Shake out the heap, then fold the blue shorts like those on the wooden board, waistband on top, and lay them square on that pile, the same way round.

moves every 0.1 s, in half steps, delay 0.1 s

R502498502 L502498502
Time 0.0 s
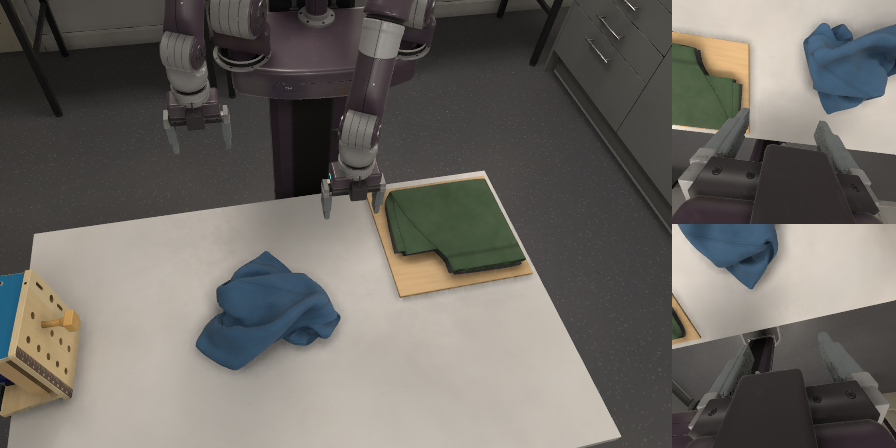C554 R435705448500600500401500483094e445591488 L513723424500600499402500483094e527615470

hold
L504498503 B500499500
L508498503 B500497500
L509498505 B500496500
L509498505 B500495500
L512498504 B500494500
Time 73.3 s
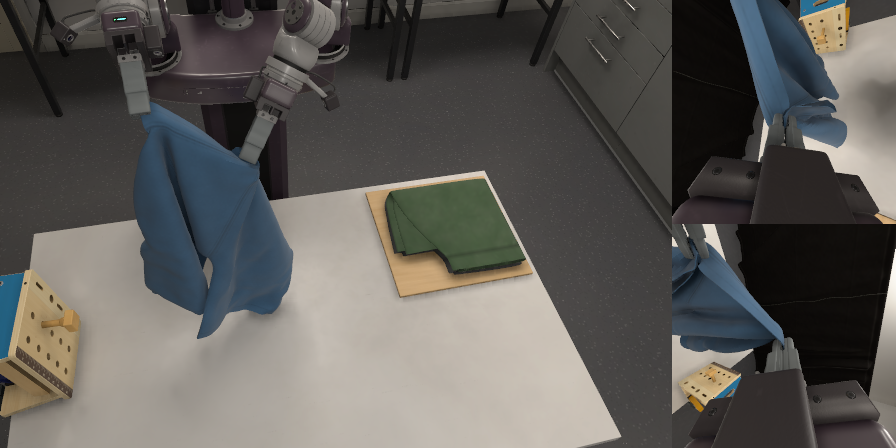C554 R434632392525548416514413454003e401584505 L466662401460570442486558580021e494593498

R513486508502496500500 L510494512500500500539
R513486508502496500500 L518486517
R513488506502496500500e500502502 L523478523e505482521
R513490506502498500500e500504500 L530472530e506474527
R511494506502498500500e500504500 L534472533e506478531
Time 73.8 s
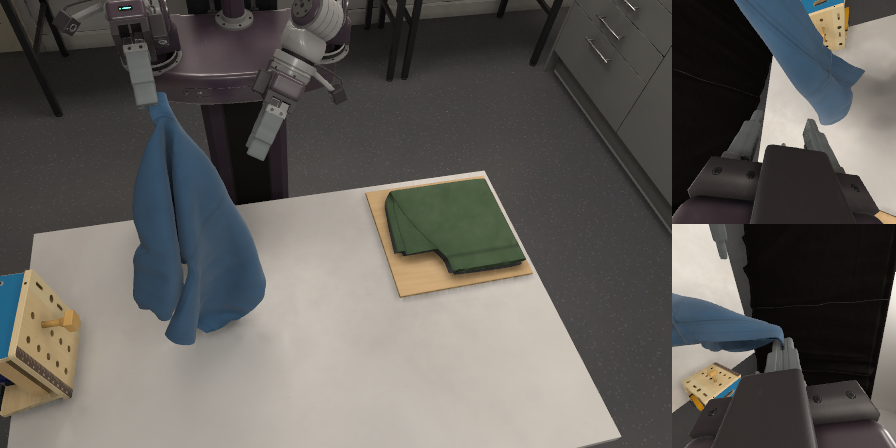C554 R438629393527551418516414452003e401584506 L471658406460570441486558580060e495590503

R507496505 L521480523e503486521
L507492509
hold
hold
hold
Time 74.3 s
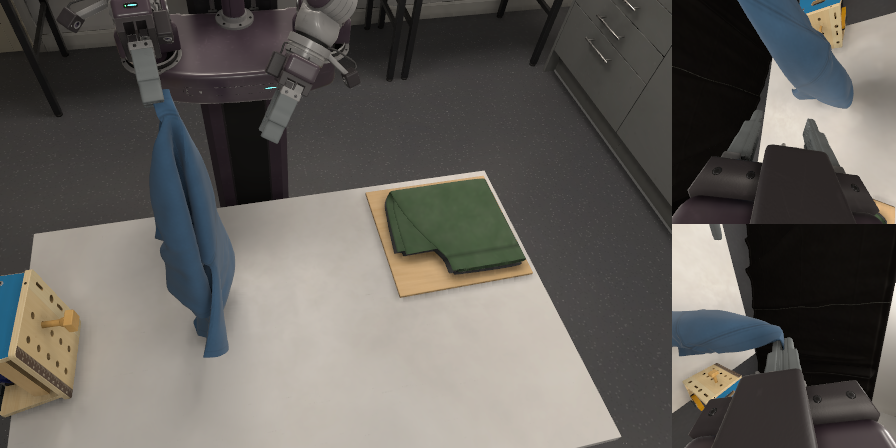C554 R439629394527551419516414451003e401584505 L474655408460570442486558580060e495588505

hold
hold
hold
hold
hold
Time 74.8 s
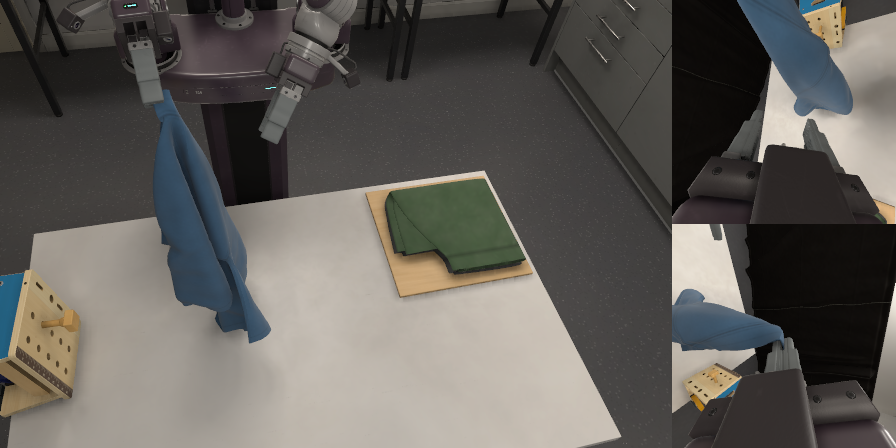C554 R439629394527551419516414451003e401584505 L474655408460571442486558580060e495588505

hold
hold
hold
hold
hold
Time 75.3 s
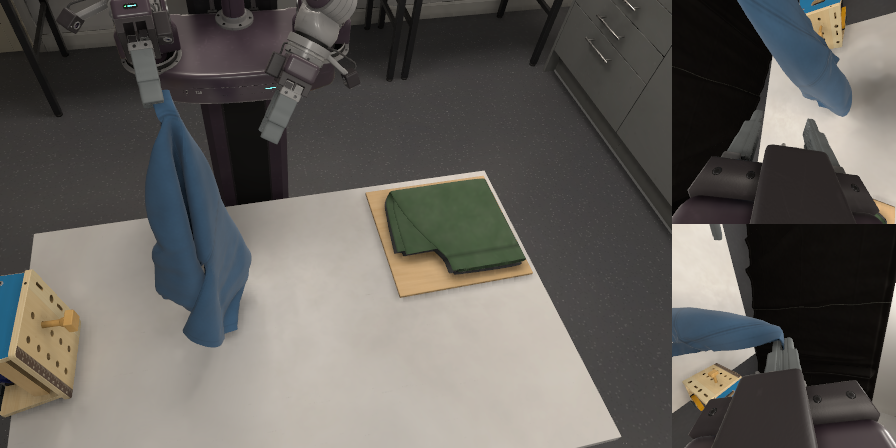C554 R439629394527551419516414451003e401584505 L474655408460571442486558580060e495588505

hold
hold
hold
hold
hold
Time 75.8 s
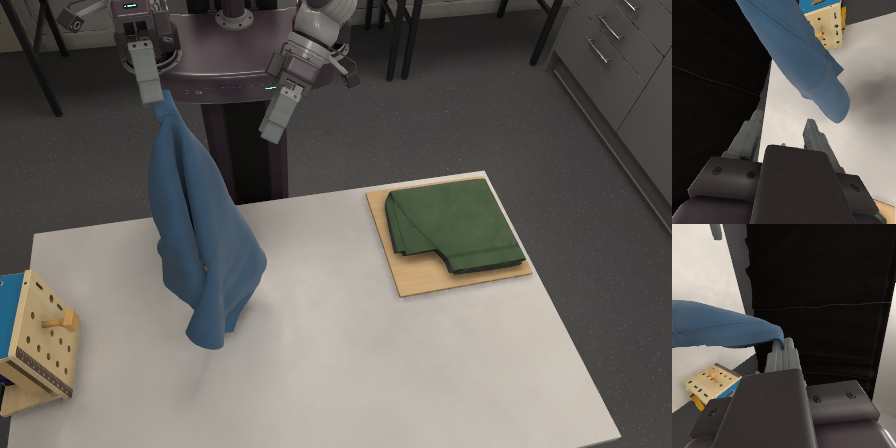C554 R439629394527551419516414451003e401584505 L474655408460571442486558580060e495588505

hold
hold
hold
hold
hold
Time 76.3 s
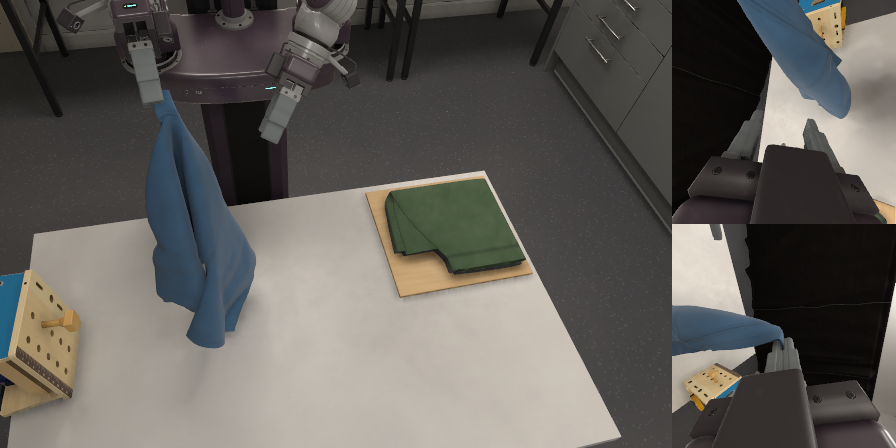C554 R439629394527551419516414451003e401584505 L474655408460571442486558580060e495588505

hold
hold
hold
hold
hold
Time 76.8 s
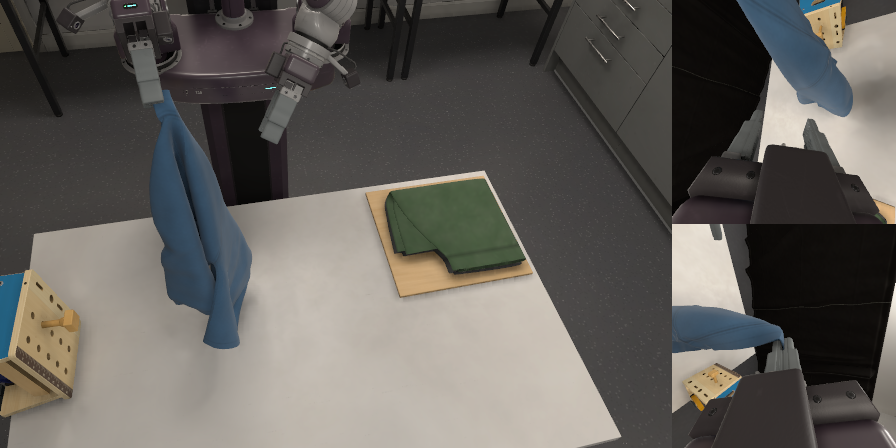C554 R439629394527551419516414451003e401584505 L474655408460571442486558580060e495588505

hold
hold
hold
hold
hold
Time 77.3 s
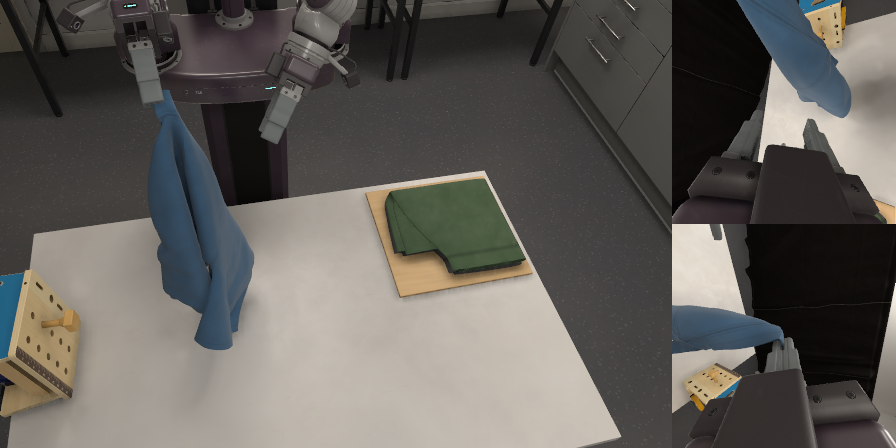C554 R439629394527551419516414451003e401584505 L474655408460571442486558580060e495588505

hold
hold
hold
hold
hold
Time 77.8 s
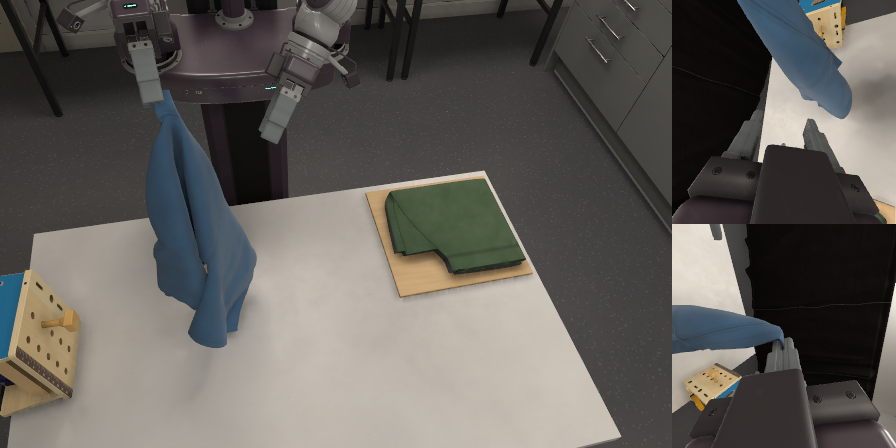C554 R439629394527551419516414451003e401584505 L474655408460571442486558580060e495588505

hold
hold
hold
hold
hold
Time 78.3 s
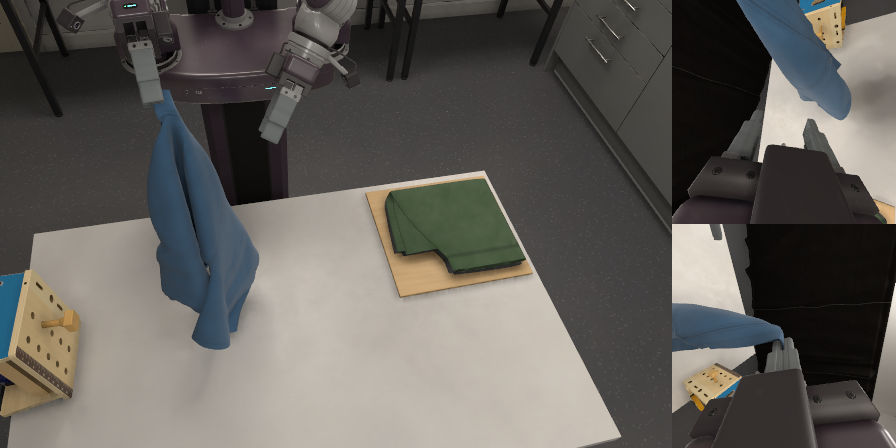C554 R439629394527551419516414451003e401584505 L474655408460571442486558580060e495588505

hold
hold
hold
hold
hold
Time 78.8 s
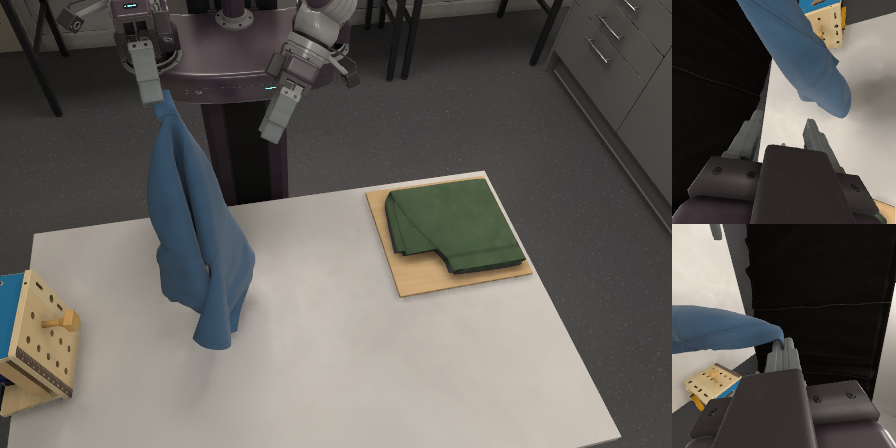C554 R439629394527551419516414451003e401584505 L474655408460571442486558580060e495588505

hold
hold
hold
hold
hold
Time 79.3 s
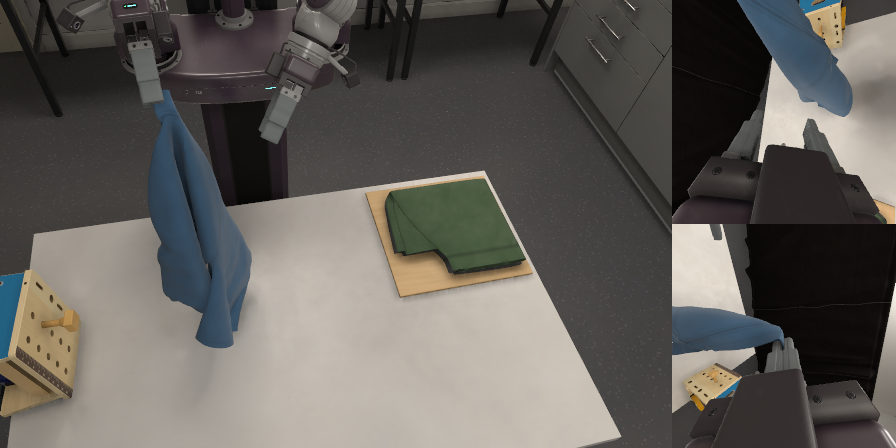C554 R439629394527551419516414451003e401584505 L474655408460571442486558580060e495588505

hold
hold
hold
hold
hold
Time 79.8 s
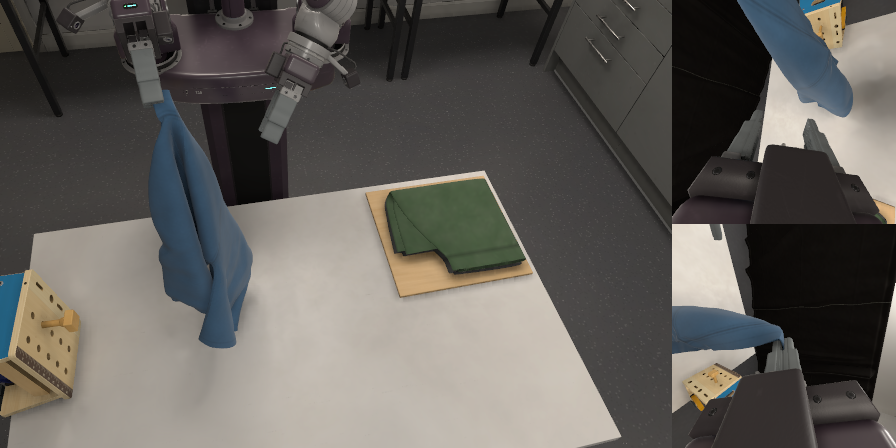C554 R439629394527551419516414451003e401584505 L474655408460571442486558580060e495588505

hold
hold
hold
hold
hold
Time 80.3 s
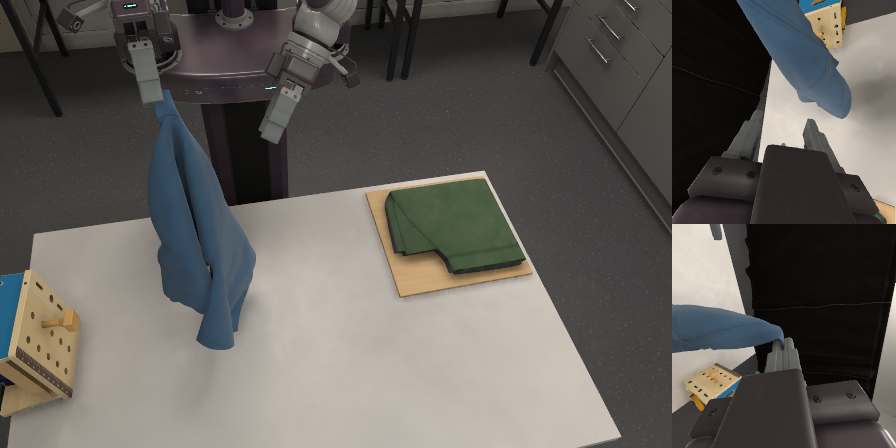C554 R439629394527551419516414451003e401584505 L474655408460571442486558580060e495588505

hold
hold
hold
hold
hold
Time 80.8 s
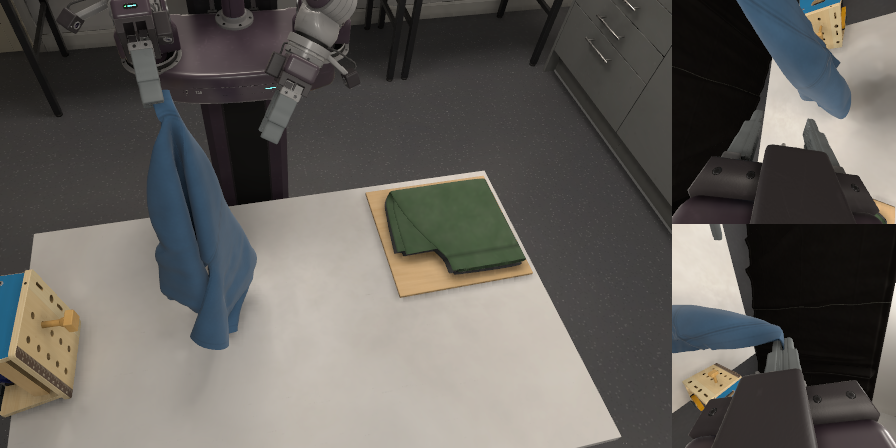C554 R439629394527551419516414451003e401584505 L474655408460571442486558580060e495588505

hold
hold
hold
hold
hold
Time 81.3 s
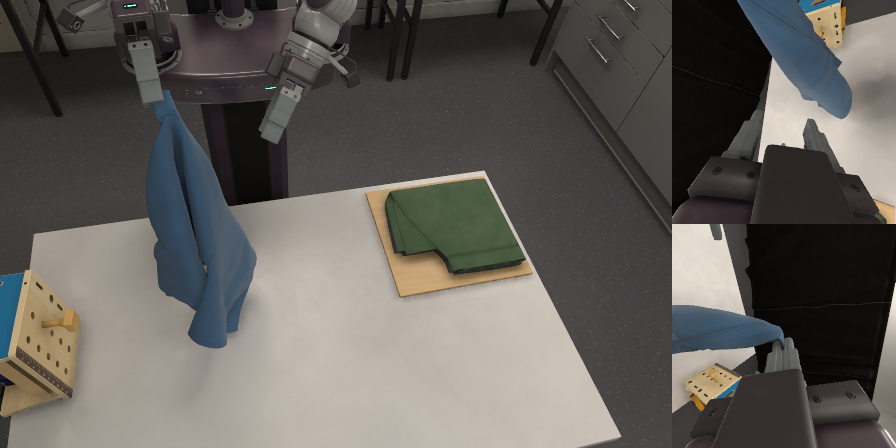C554 R439629394527551419516414451003e401584505 L474655408460571442486558580060e495588505

R501490504507504495500 L522518499505492495500
R503482505513506492500 L543536494507484491500
R505480505514508490500 L554546491508482489500
R507484505514508490500 L557548494506480487500
R507484505514508490500 L559548496506480485500
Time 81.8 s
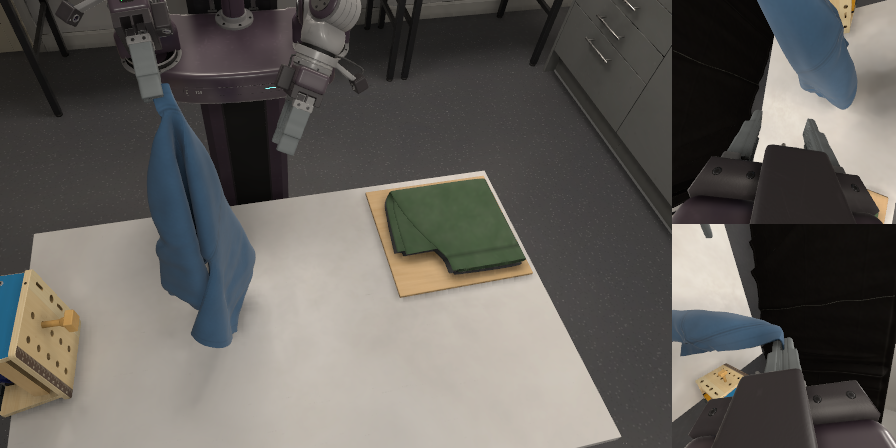C554 R439626394526558423508419442003e401584505 L485665406473576441480555581060e496589501

R505484505514508490500e501500496 L561548498506480485500e506498473
R505488505514508488500e504494488 L565548499504478484500
R505490505514508488500 L565548499502478484500
R505492505514512486500 L565544499502480484500e507512477
R507492505512518484500 L564544501500480484500
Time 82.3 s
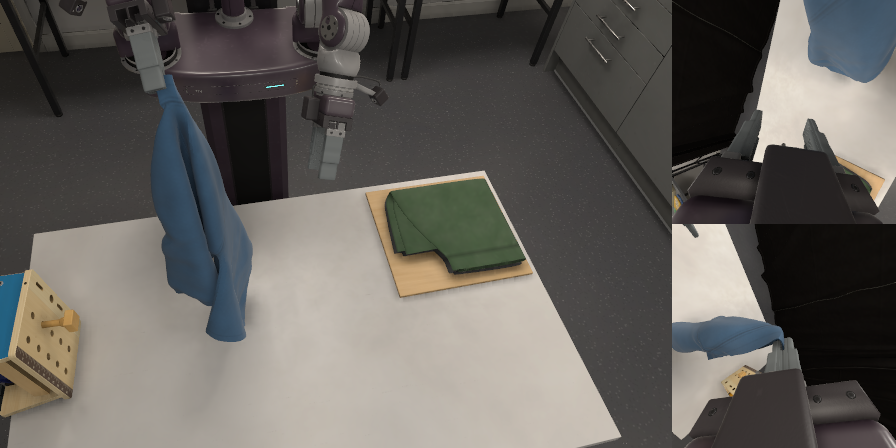C554 R441624395527564428496426433003e402583502 L500676405492580441473555579060e498590494

R507492505513520482500 L562542503498482486500
R506492503511518481500 L560540504498484488500
R506494503511518481500 L556538504496484487500
R508494503513520482500 L552538503493486489500
R508494503513520482500 L548536503493488491500
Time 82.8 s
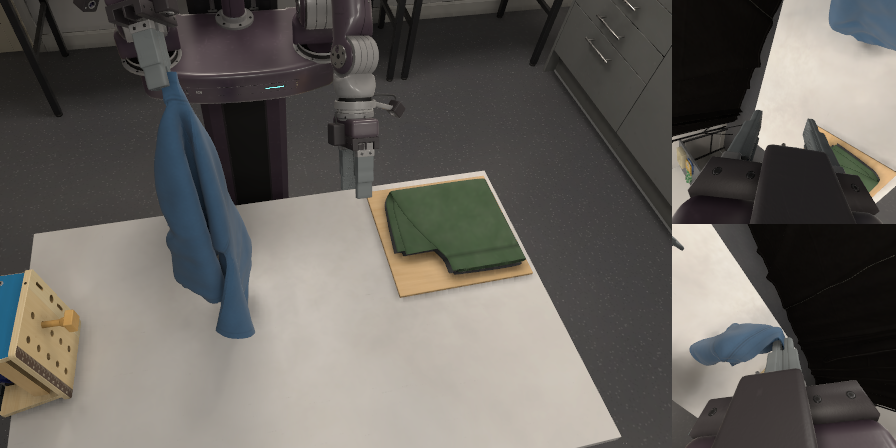C554 R443623395525568431472437427003e403583500 L515687405510579440468560573060e501594488

R508494503511520481500 L544534504491490493500
R506494503511518481500 L536532505491492495500
R506494503513518482500 L527532506490494497500
R506494501511520481500 L522532505488496500500
R506496501511520481500 L515532506488496502500
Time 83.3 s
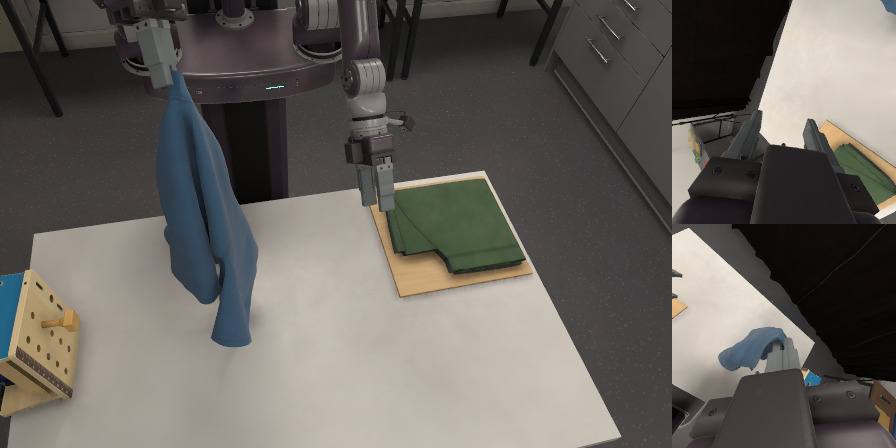C554 R445622395525572435450453428003e404583497 L525696405518574435465567566060e502607491

R506496503511520481500e503502494 L507530507489498507500e515512482
R504498503513518482500e501504496 L501528506488502510500e519498468
R504498501511518481500 L493528505488504514500
R504498501509520481500 L485528508488504516500
R506496503507522481500 L478526511489504519500
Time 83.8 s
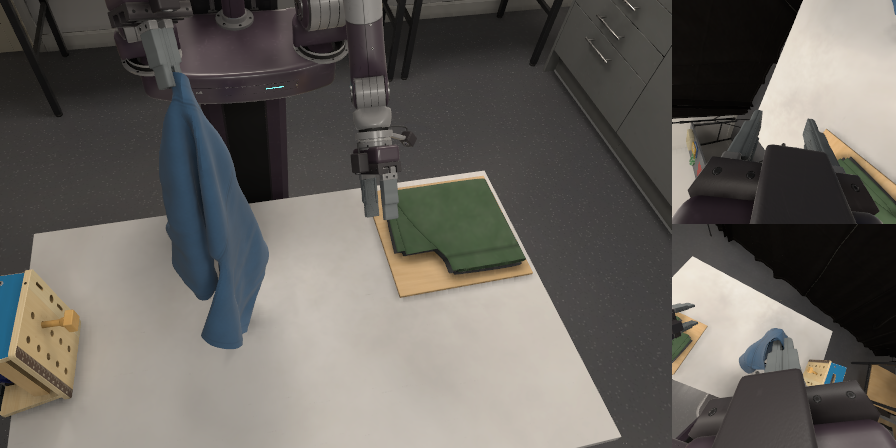C554 R446622394526575439430470435003e405584494 L525705405511568427459570559060e506610486

R503498505507522481500 L473524516489504523500
R503498505507522481500 L467520518490506525500
R504500503507522481500 L463520517490506527500
R504500501507520481500 L459516518492506529500
R504500503507520481500 L457514522493506533500
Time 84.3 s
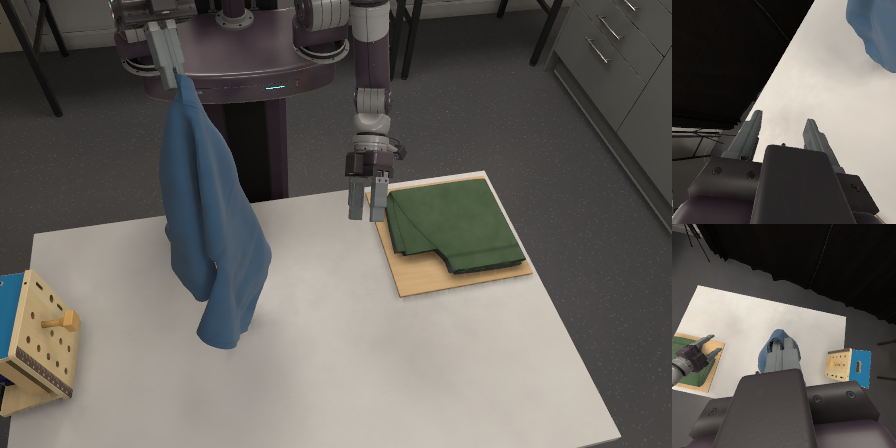C554 R448623394526575439413490451003e405584494 L516712410491561421445563555060e510614482

R502500502507522481500 L456508524493506535500
R503500505507522481500e500494498 L454506528495506536500
R503502505507522481500 L453502530497506536500
R502502502507520481500 L453498530497506538500
R502502502509520481500 L455496530497506538500
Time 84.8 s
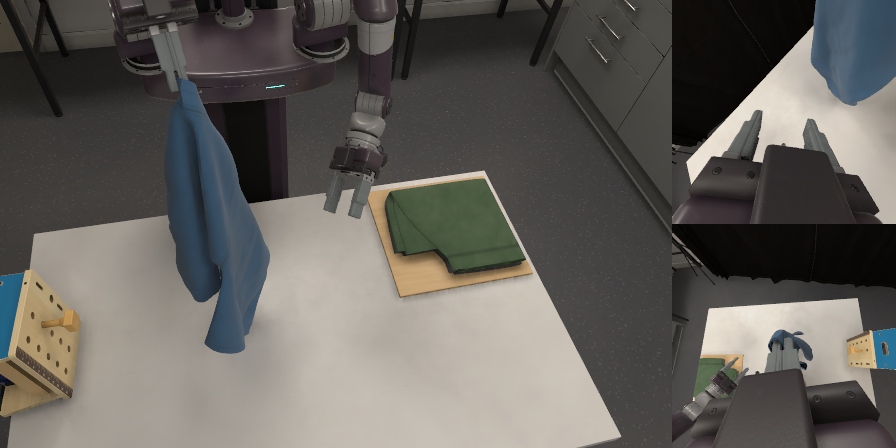C554 R449624394527574439405509470003e405583494 L504713417468550420429544556060e515618479

R502502502509522481500 L457490530499506538500
R502502502507522481500 L457488530501506538500
R502502502507520481500 L461486531501506536500
R501504504507522481500 L463484531501504536500
R501506504507522481500 L466480530501504536500
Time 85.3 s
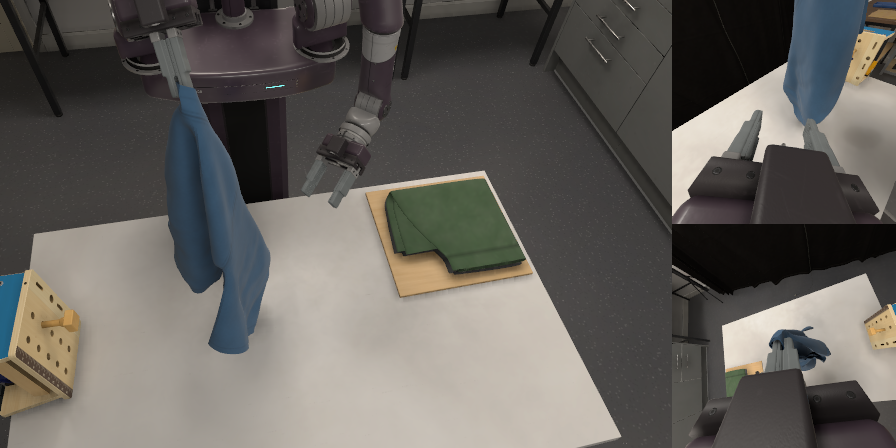C554 R450626394527575439404527491003e406583493 L493710424450537422421517559060e519621478

R501504504507522481500 L470480528501504535500
R499504504506520483500 L474480525500504528500
R499502504503512490500 L486488516499502518500
R499498504501504496500 L495494505
hold
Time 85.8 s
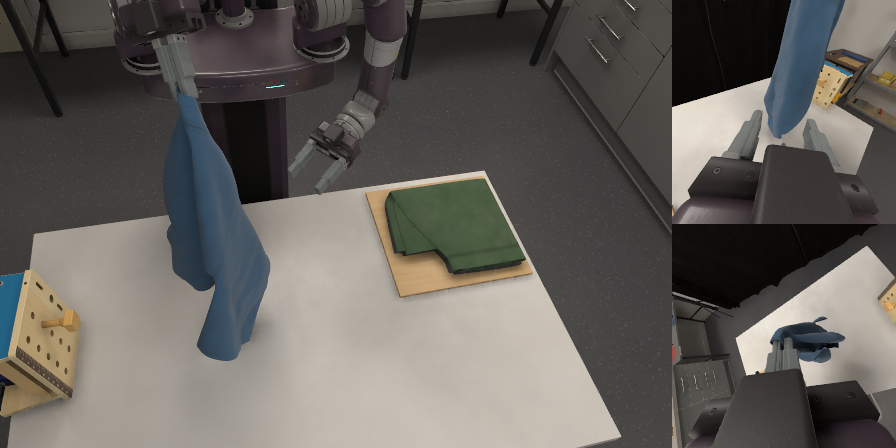C554 R450627394527574439408538505003e406583493 L488707429441526423420500561060e521624477

R498496502 L498498502
hold
hold
L500498502
hold
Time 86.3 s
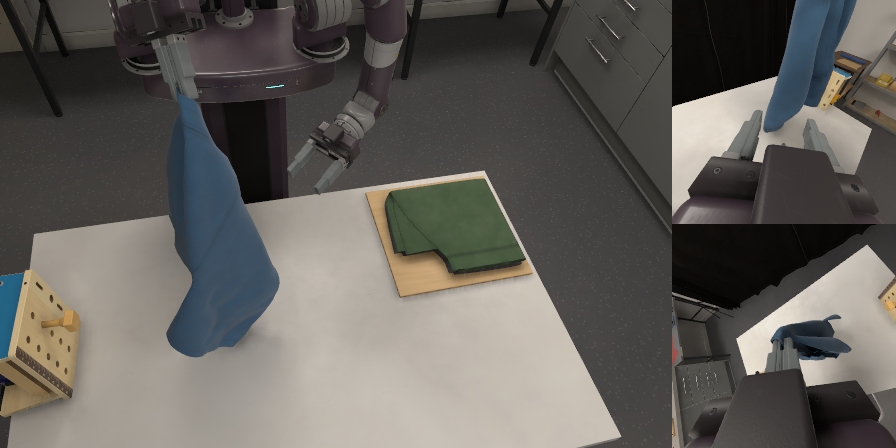C554 R450627394528574439408538505003e406583493 L488707429441526423421500561060e521624477

hold
hold
hold
hold
hold
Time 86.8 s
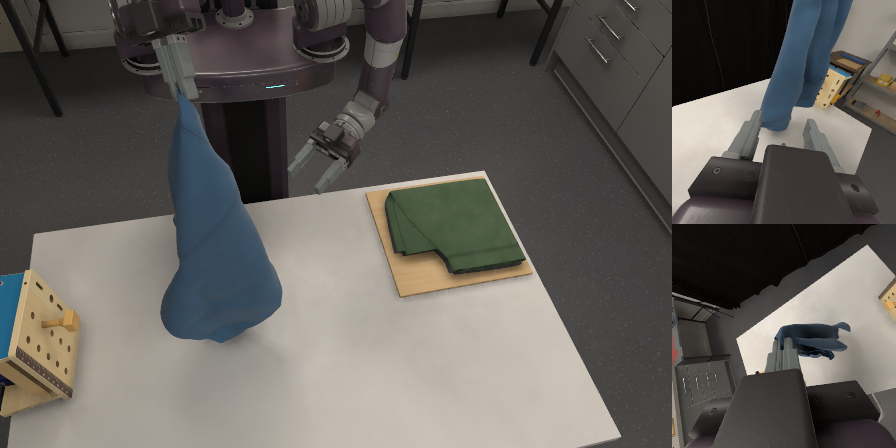C554 R450627394528574439408538505003e406583493 L488707429441526423421500561060e521624477

hold
hold
hold
hold
hold
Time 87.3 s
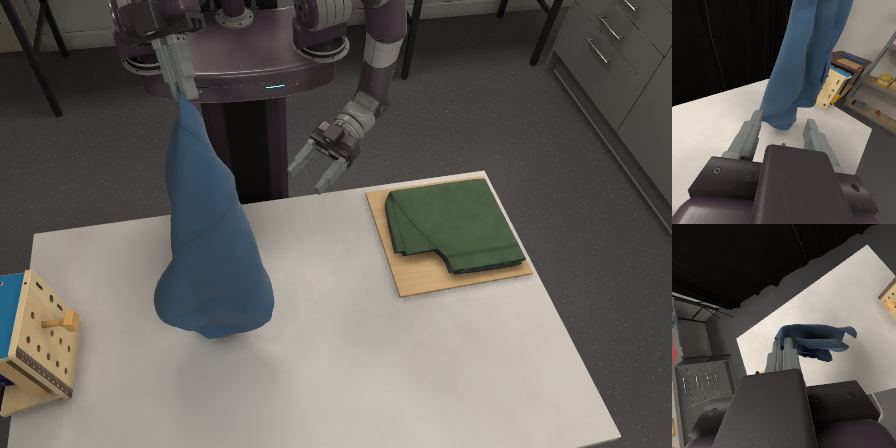C554 R450627394528574439408538505003e406583493 L488707429441526423421500561060e521624477

hold
hold
hold
hold
hold
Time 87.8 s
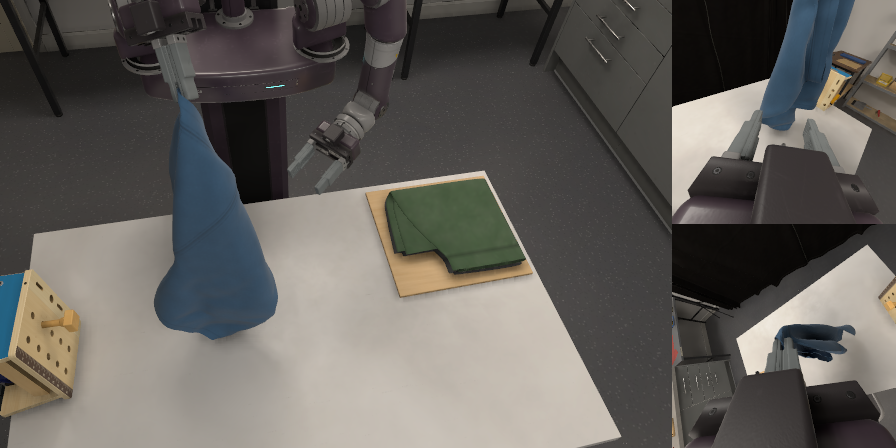C554 R450627394528574439408538505003e406583493 L488707429441526423421500561060e521624477

hold
hold
hold
hold
hold
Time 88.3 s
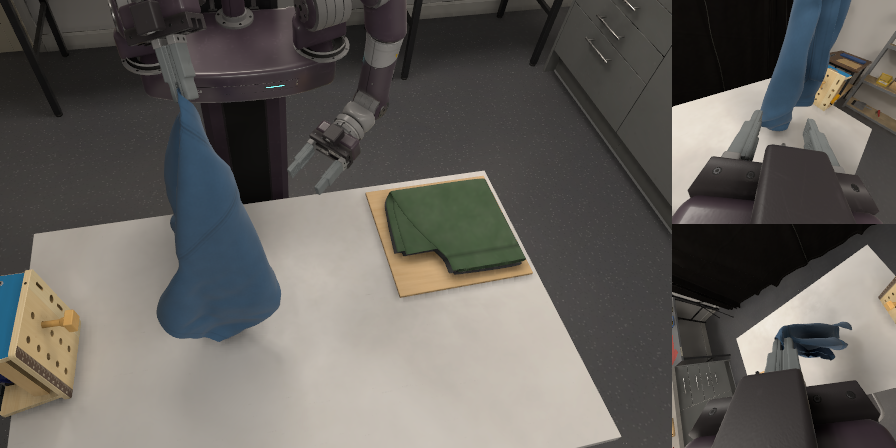C554 R450627394528574439408538505003e406583493 L488707429441526423421500561060e521624477

hold
hold
hold
hold
hold
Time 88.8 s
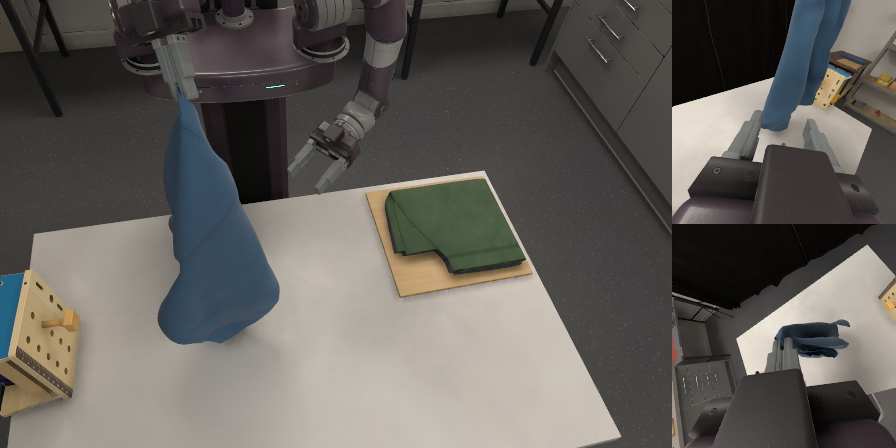C554 R450627394528574439408538505003e406583493 L488707429441526423421500561060e521624477

hold
hold
hold
hold
hold
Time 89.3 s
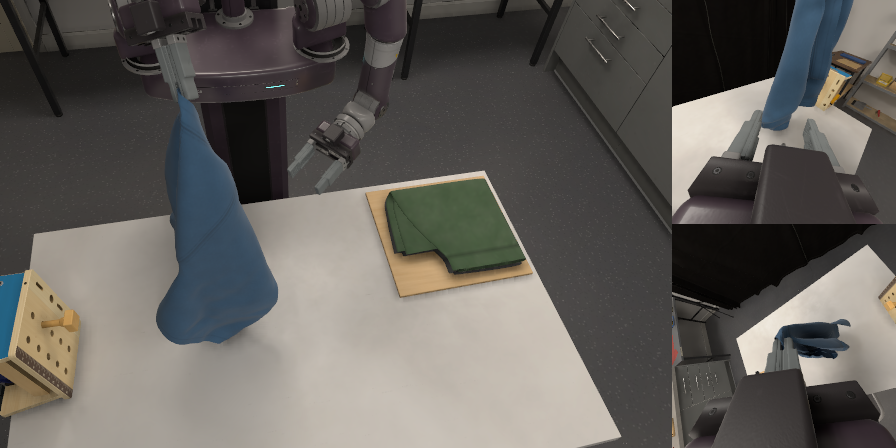C554 R450627394528574439408538505003e406583493 L488707429441526423421500561060e521624477

hold
hold
hold
hold
hold
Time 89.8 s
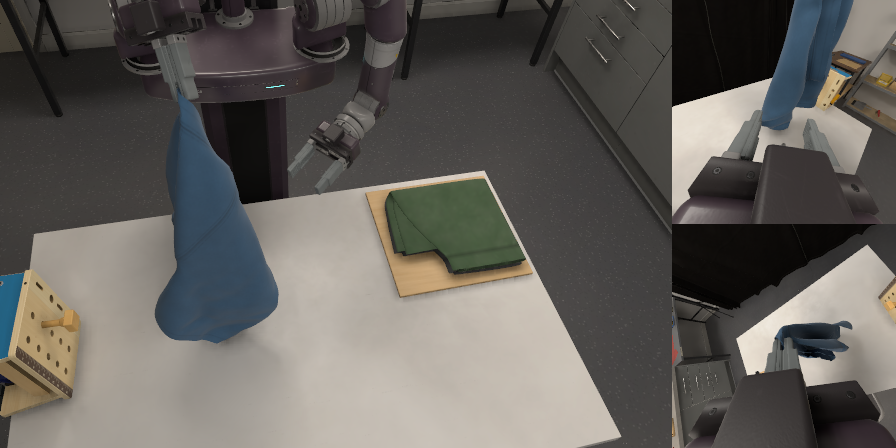C554 R450627394528574439408538505003e406583493 L488707429441526423421500561060e521624477

hold
hold
hold
hold
hold
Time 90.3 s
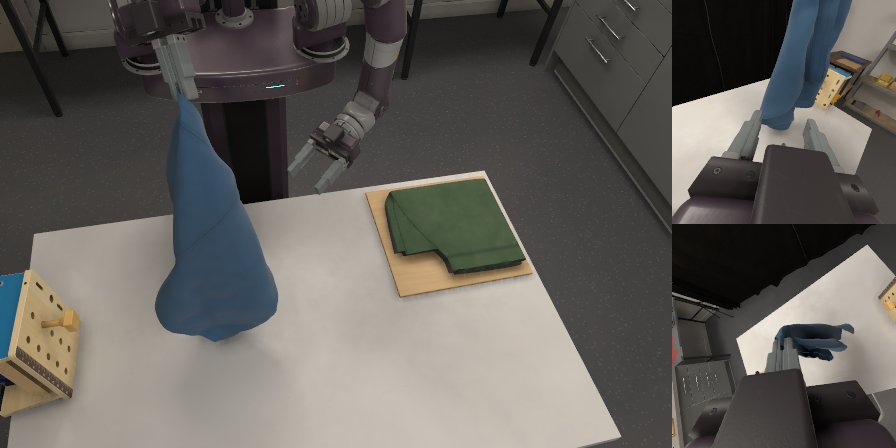C554 R450627394528574439408538505003e406583493 L488707429441526423421500561060e521624477

hold
hold
hold
hold
hold
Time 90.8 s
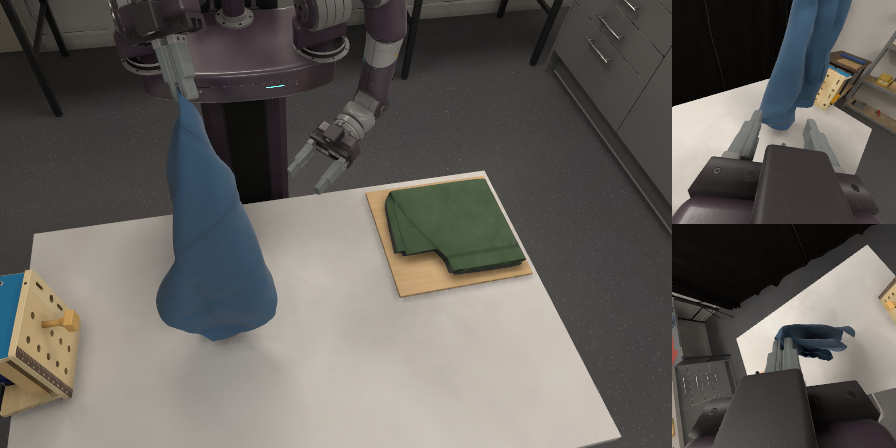C554 R450627394528574439408538505003e406583493 L488707429441526423421500561060e521624477

hold
hold
hold
hold
hold
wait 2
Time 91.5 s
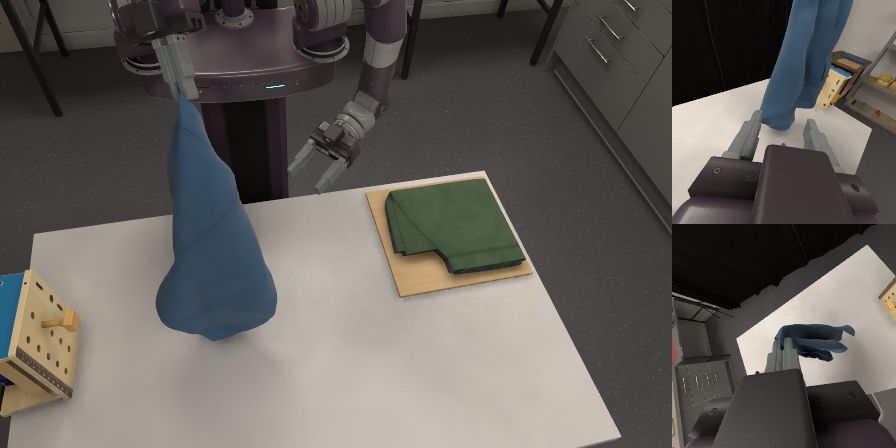C554 R450627394528574439408538505003e406583493 L488707429441526423421500561060e521624477

hold
hold
hold
hold
hold
